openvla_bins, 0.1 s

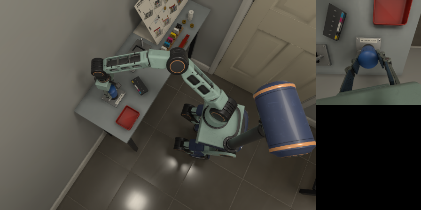R -267 -81 1250, -1 31 95, -24 92 -30, 56. Base. Camera 1252, 0 -31 -95

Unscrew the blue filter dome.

128 128 128 128 128 128 130 128 128 128
